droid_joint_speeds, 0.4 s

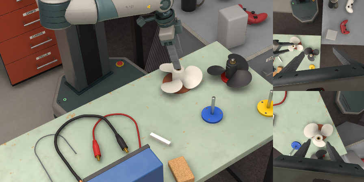R joints 104 28 -104 101 93 -69 33, 644 -67 923, 18 15 -97, -64 77 0, 70. L joints 121 30 -102 81 115 -98 50, 645 191 1134, 0 0 -100, 0 100 0, 128. Torso joints 627. Camera 1471 -934 1986, -55 44 -71, 67 74 -6

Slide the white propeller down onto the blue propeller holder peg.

[-0.12, -0.01, -0.09, 0.01, -0.14, 0.13, 0.05, 0.45, 0.00, 0.00, 0.00, 0.00, 0.00, 0.00, 0.00, 0.00, 0.000]
